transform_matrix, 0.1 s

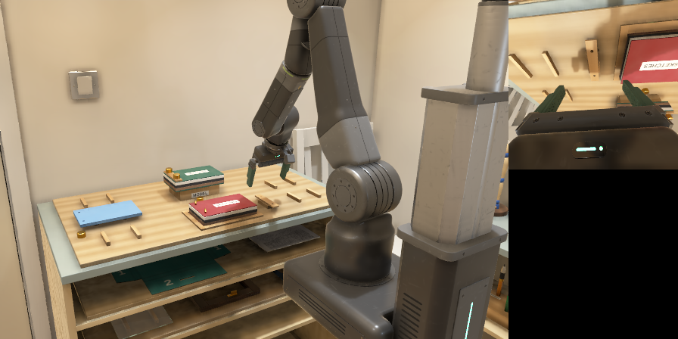R 519 -52 101, 39 -4 -92, 1 100 -4, 110. Base. Camera -579 654 550, 82 -49 -31, -51 -86 1
matrix: -0.920 0.010 0.392 0.519 -0.008 0.999 -0.044 -0.052 -0.392 -0.043 -0.919 0.101; gripper: 0.110
base: 0.000 0.000 0.000

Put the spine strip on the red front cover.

matrix: -0.924 0.011 0.383 0.519 -0.005 0.999 -0.041 -0.051 -0.383 -0.039 -0.923 0.097
